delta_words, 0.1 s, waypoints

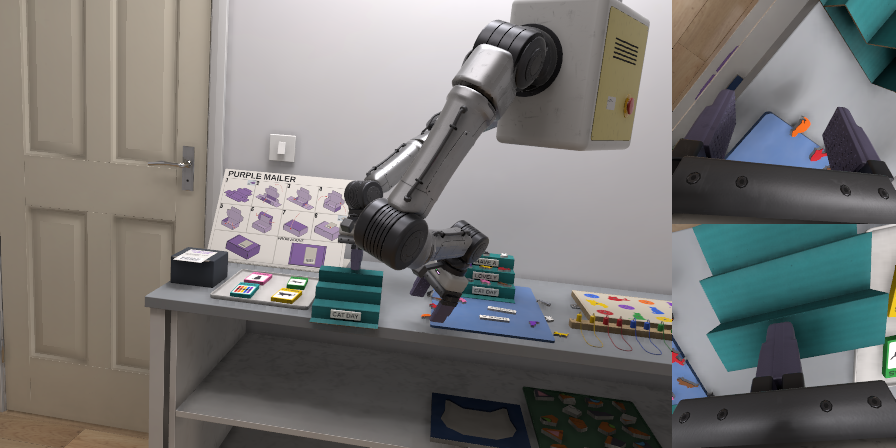R 76 382 1445, -4 98 -20, -98 -1 17, 0. L 241 429 1322, -36 91 20, -39 -34 85, 83. Base. Camera 1250, 1 19 98, 100 -7 0

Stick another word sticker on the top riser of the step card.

R right 1 down 2 tipaway 0 open 1 L right 102 up 6 away 32 tipnear 3 ccw 33 tipright 19 B500500500
